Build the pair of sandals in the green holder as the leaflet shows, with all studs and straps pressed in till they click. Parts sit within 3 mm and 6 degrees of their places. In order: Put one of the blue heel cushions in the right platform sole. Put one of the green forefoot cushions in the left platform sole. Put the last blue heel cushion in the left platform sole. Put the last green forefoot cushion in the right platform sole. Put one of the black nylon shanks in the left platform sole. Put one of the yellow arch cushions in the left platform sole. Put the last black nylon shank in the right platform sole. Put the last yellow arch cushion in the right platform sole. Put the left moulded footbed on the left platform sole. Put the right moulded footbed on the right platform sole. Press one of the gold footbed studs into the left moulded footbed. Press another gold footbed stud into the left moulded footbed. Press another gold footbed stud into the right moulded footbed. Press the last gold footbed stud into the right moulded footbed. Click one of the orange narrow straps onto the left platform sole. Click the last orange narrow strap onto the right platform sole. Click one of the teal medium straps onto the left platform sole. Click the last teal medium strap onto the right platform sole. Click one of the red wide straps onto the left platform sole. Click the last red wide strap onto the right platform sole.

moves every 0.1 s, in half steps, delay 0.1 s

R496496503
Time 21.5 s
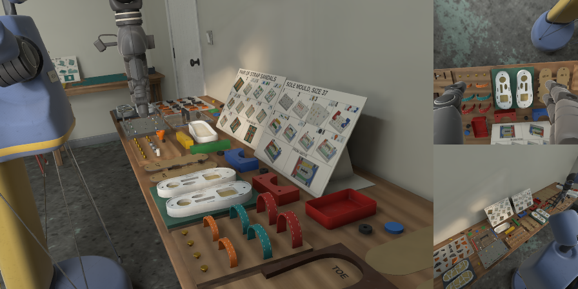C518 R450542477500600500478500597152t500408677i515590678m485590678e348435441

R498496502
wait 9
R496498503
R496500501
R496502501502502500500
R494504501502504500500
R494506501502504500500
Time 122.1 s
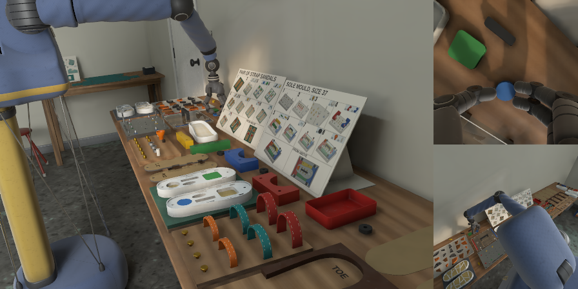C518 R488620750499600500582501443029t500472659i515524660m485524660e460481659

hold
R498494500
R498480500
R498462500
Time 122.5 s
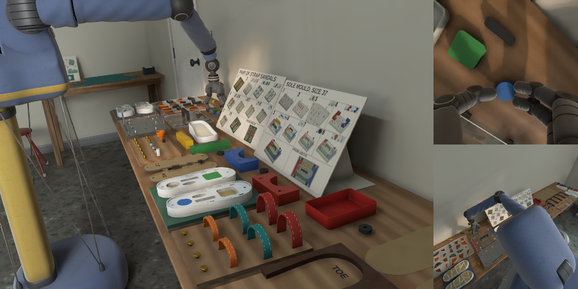C518 R488620750499600500582501443029t500472659i515523660m485523660e460480658

R498438498
R497418492
R496400480
R492396469
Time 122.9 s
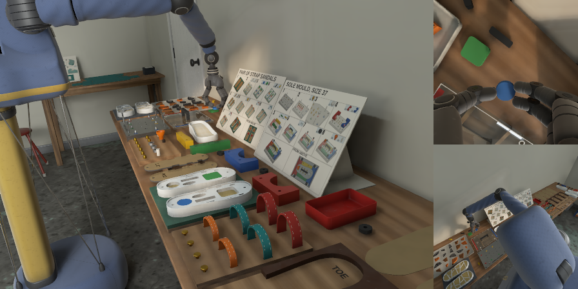C518 R488609750500600500582501443029t500472659i515523660m485523660e461473655

R491402449500502500500
R488412433
R486428415498504502500
R486446405498506502500
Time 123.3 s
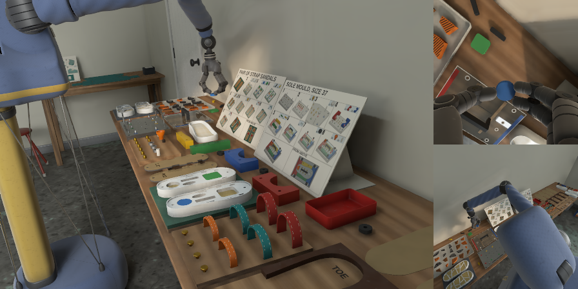C518 R486588739500600501582500442029t500472659i515523660m485523660e463460640

R485464395498508502500
R482476391498508500500
R481488388498506500500e496490399
R483494387498506502500
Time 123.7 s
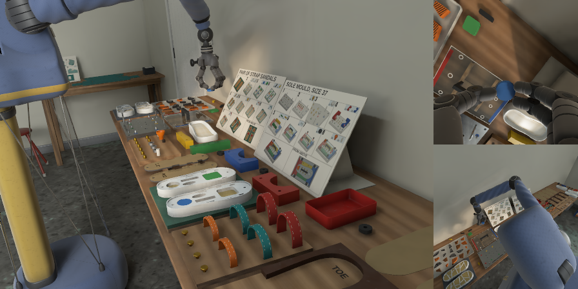C518 R483580718500600501579500438029t500472659i515523660m485523660e464454618

R481498388498508502500
R482498390498508502500
R482496390498506500500
R482496390498506500500
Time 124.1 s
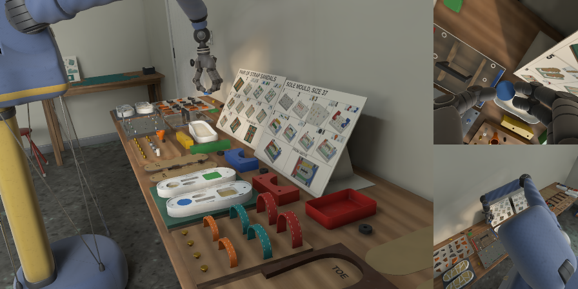C518 R480580694500600501575501434029t500472659i515523660m485523660e461454594

R482498390498508500500e471504398
R484498389498508502500e467506398
R484496389498508502500e463512397
R481498388498506500500e456514396
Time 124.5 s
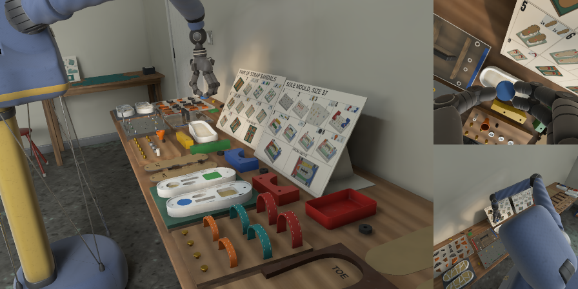C518 R477580670500600501572500430029t500472659i515523660m485523660e455454572

R482498390498506500500e450512397
R482496391498508500500
R482496390498508500500
R482496390498506500500
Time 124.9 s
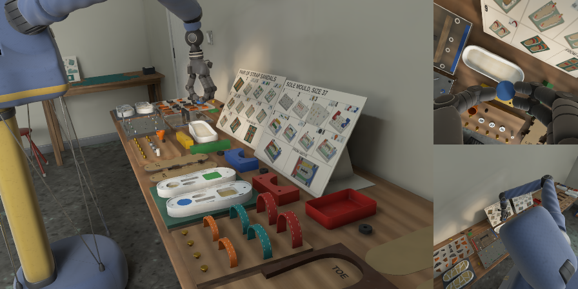C518 R474580646500600501568500427029t500472659i515523660m485523660e445457549

R484496389498506500500
R484496391498508500500e431526411
R484498391498508500500e427528416
R482498391498508500500e421536415
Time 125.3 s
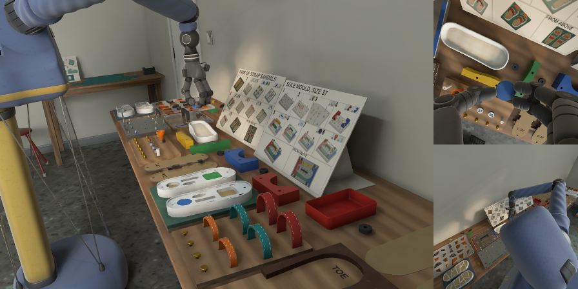C518 R471579622500600501564500423029t500472659i515523660m485523660e430463528

R482498390498508500500e415544416
R483496395498506500500e417540426
R486496423498504500500
R492496455
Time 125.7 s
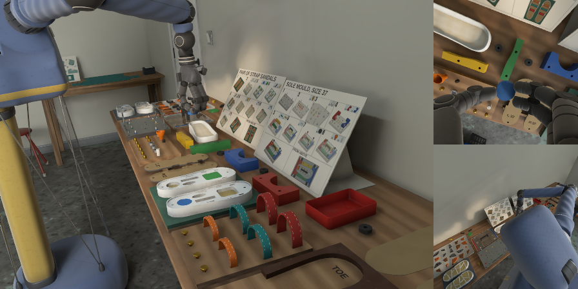C518 R468580599500600501560501420029t500472659i515523660m485523660e412471510

R495496472498502500500
R495498472498502500500
R495496471498502498500
R493496471498502498500
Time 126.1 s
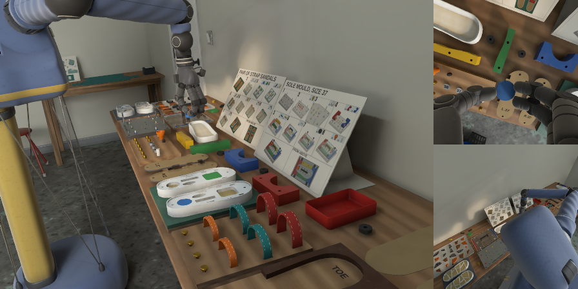C518 R467580590500600501559501419028t500472659i515523660m485523660e405475505

R493496471
R494498477500502500500
R495498485
R496498491
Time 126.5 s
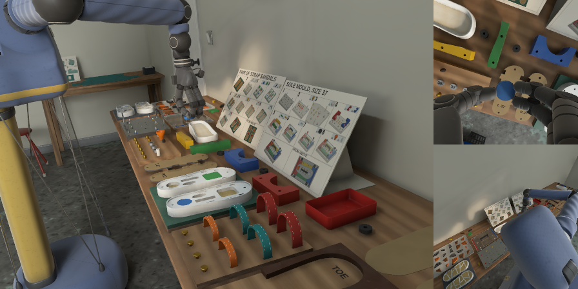C518 R466580584500600500558500418028t500472659i515523660m485523660e400478501

R496496491e493502493
R496496489498502500500e491500494
R495496487e490500492
R496496489
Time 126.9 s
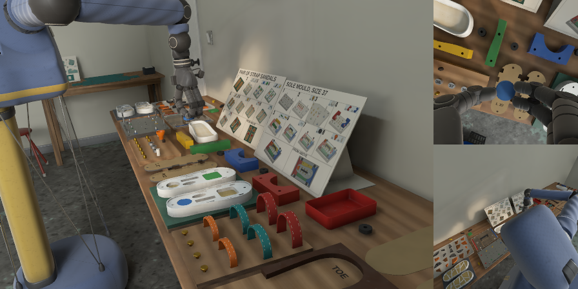C518 R466580581500600500557500418028t500472659i515523660m485523660e399478500

R496496491500500500500
R496496491
R494496489
R494496489500502500500
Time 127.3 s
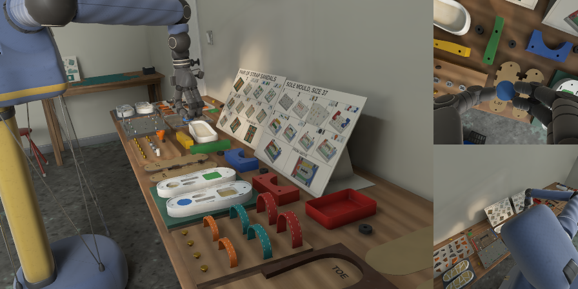C518 R466580579500600500557500418028t500472659i515523660m485523660e397479499

R494498489
R496498489
R496496489
R496496489
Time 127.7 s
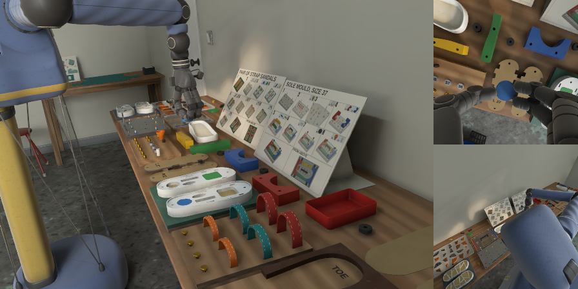C518 R465580576500600500556500417028t500472659i515523660m485523660e395479498

R496496489
R496496491
R496496491500502500500
R495498483
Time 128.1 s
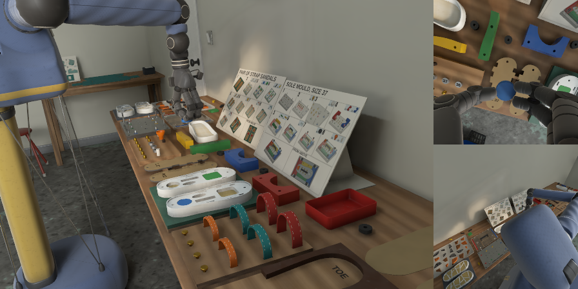C518 R465579573500600500556500417028t500472659i515523660m485523660e393479497

R490498447500504498500
R483496410500506498500
R480496390500508500500
R480496394500506500500
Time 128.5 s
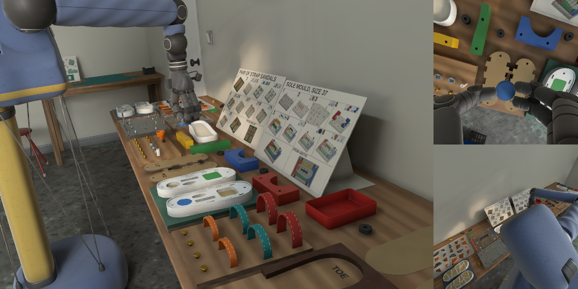C518 R464580562500600500554500416028t500472659i515523660m485523660e384480492

R489496431500504500500
R493498471498502500500
R499498492
R499496492
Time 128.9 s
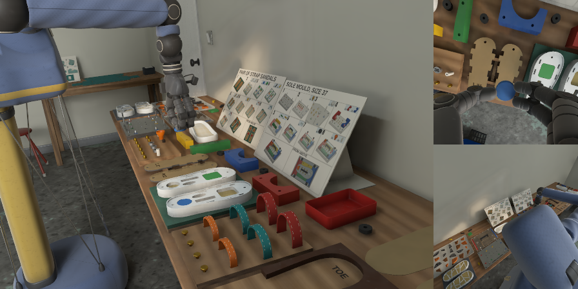C518 R462580547500600501551501414028t500472659i515523660m485523660e374480488

R496496491
R494498489500502500500
R492498489
R494498489e496442499
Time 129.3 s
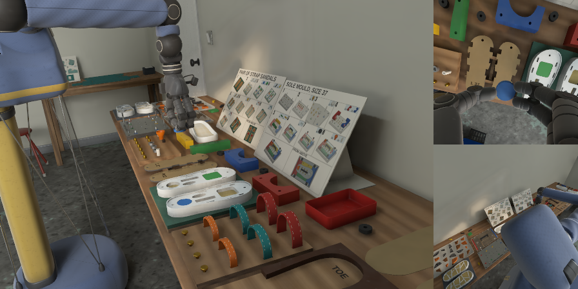C518 R462580545500600500550500414028t500472659i515523660m485523660e372479488

R496496491e514368510
R498494490e517356513
R498492488500500498500e517364515
R497492486e517370517
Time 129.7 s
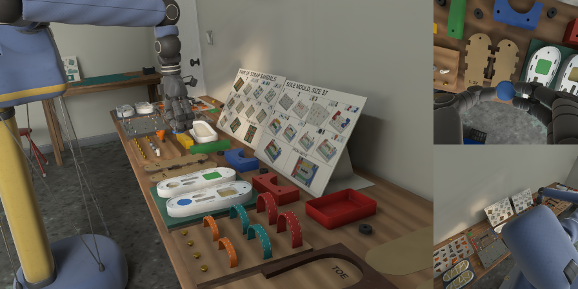C518 R461580542500600500550500413028t500472659i515523660m485523660e371474487

R499492486500500498500e518370519
R499498486e520384521
R502494487e518386521
R499494486e518398521
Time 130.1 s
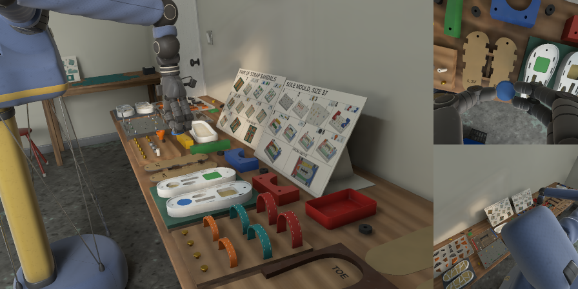C518 R460580540500600500549500413028t500472659i515523660m485523660e371463488

R499494486e516412519
R497494484500500500500e513422518
R497496486e513442516
R497496484e506448513
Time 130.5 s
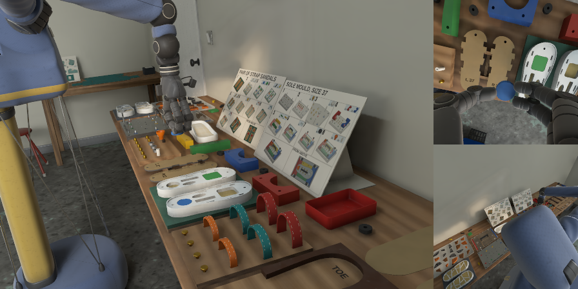C518 R460580538500600500549500413028t500472659i515523660m485523660e373451490

R494498477e505452513
R493502471502502498500e505450515
R491502465500504498500e508444519
R491502465e508448519
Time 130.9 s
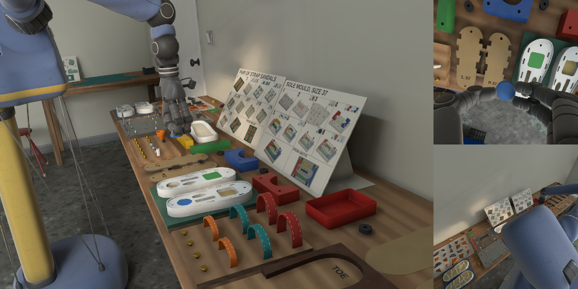C518 R460580533500600500548500413028t500472659i515523660m485523660e374440493

R491502465500502500500e510458519
R493502465502502500500e512462518
R491512453502504498500e516460521
R489526441500504498500e525460526
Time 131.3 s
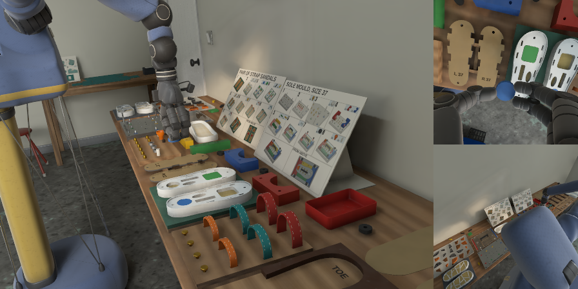C518 R459582525499600500547500412028t500472659i515523660m485523660e376429498

R488538433500504498500e536474528
R489558439e547496524
R488576447e557518520
R490578465e556534514
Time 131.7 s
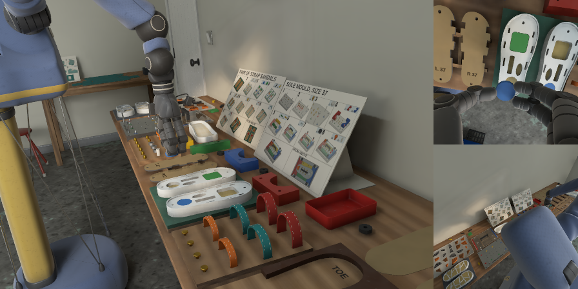C518 R458591513500600500545500411028t500472659i515523660m485523660e383423503

R493568483
R495546497
R496528501
R496512501
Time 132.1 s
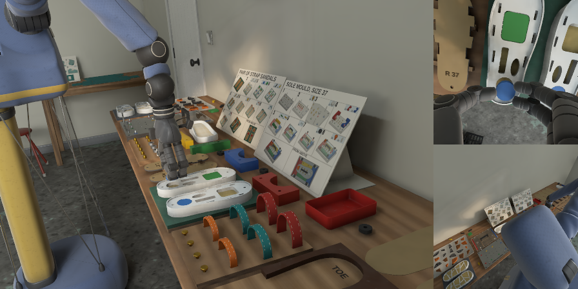C518 R457606507500600500545500411028t500472659i515523660m485523660e390429505

hold
hold
hold
hold
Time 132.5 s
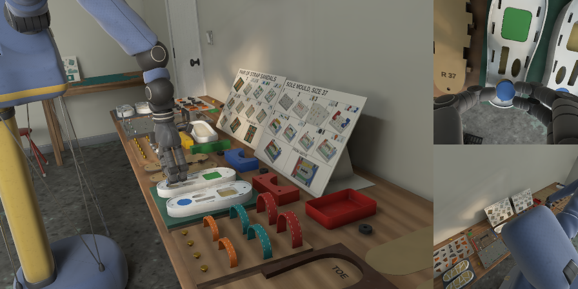C518 R457607508500600500545500411028t500472659i515523660m485523660e391431504

R496500503
R494502503
R494506503
R496508503
R496508503
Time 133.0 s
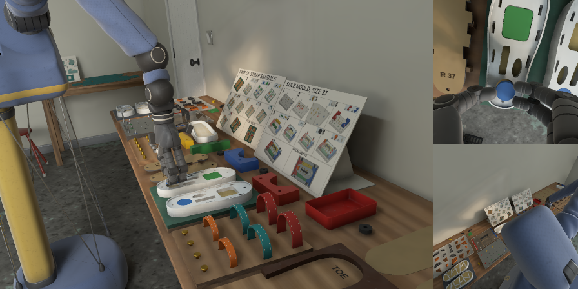C518 R456609508500600500545500411028t500472659i515523660m485523660e391432504

R498506500
R500504502
R498500502
R494498503
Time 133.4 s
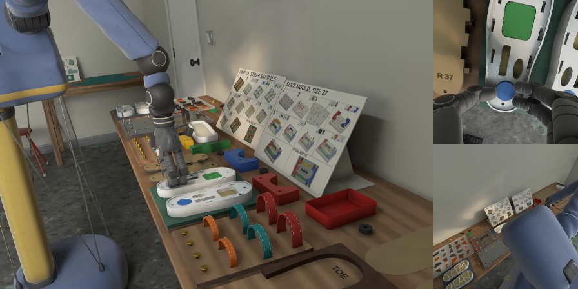C518 R457611508500600500545500411028t500472659i515523660m485523660e392433504

R494498501
R494498499i500491496
R495500497e511510502
R500500498
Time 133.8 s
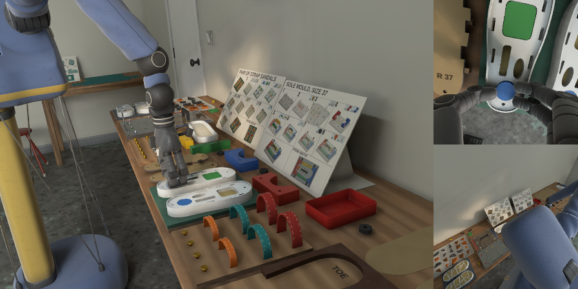C518 R456611508500600500545500411028t500473659i515523660m485523660e392433504

R500502500
R498502502
R496500503
hold
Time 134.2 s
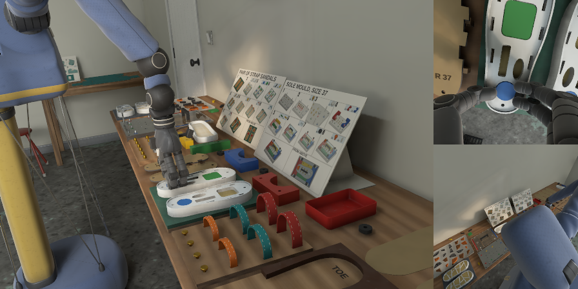C518 R457612508500600500545500411028t500473659i515523660m485523660e393434504

hold
Ri500492496m500493497
R496496501t500504498i500496498m500496499
R496494501t500499500i500501500m500501500
Rt500498500i500502500m500502500
R498494502t500497500i500503500m500503500
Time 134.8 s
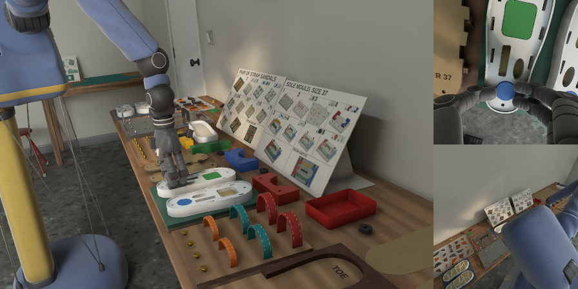C518 R456612508500600500545500411029t500472659i515524660m485524660e393433504

Rt500495500i500505500m500505500
Ri500506500m500506500
Rt500498500i500504500m500504500
hold
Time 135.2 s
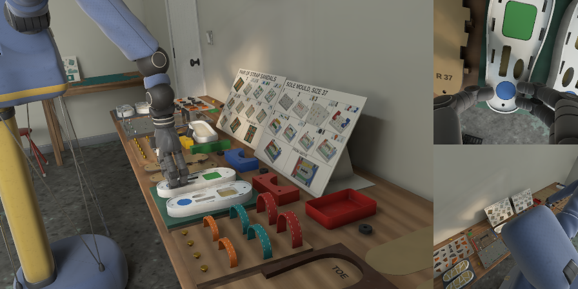C518 R457611508500600500545500411039t500468659i515529661m485529661e393433505

R496494501t500498500i500502500m500503500
R496480501t500492506i500511509m500511509
R499462504t500488512i500513513m500513513
R500442520500502500500t500489512
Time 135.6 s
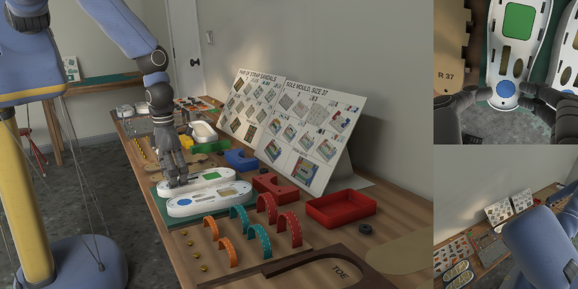C518 R456609508500600500545500411051t500463662i515536666m485536666e392432505

R502436542500504500500
R506452574500508500500t500498503
R508476600500512502500t500497503
R509494612500516502500t500501499
